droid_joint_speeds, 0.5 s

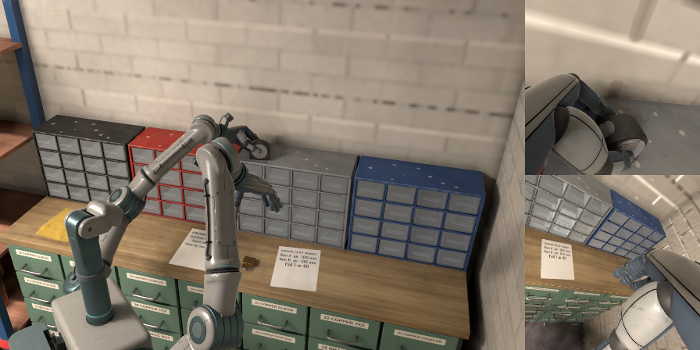R joints 152 30 93 66 -16 -141 90, 416 -120 1445, 0 0 -100, 99 14 0, 93, tips 15 -10 122, 21 103 119, 4 105 123, -13 105 119, -28 101 98. L joints 118 43 99 51 -79 -74 96, 743 324 1343, 58 -57 -58, -70 -72 1, 29, tips 15 -19 122, 21 -63 123, 4 -63 122, -13 -63 120, -27 -62 108. Torso joints 786. Camera -149 -976 2152, 49 71 -51, 82 -57 0

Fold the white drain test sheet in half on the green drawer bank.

[0.00, 0.00, 0.00, 0.00, 0.00, 0.00, 0.00, 0.00, 0.000, 0.000, 0.000, 0.000, 0.000, 0.000, 0.000, 0.000, 0.000, 0.000, 0.000, 0.000, 0.000, 0.000, 0.000, 0.00, 0.00, 0.00, 0.00, 0.00, 0.00, 0.00, 0.30, 0.000, 0.030, -0.001, 0.000, -0.049, -0.001, 0.000, -0.043, 0.000, 0.000, -0.043, 0.001, -0.001, -0.050, -0.006, 0.000]
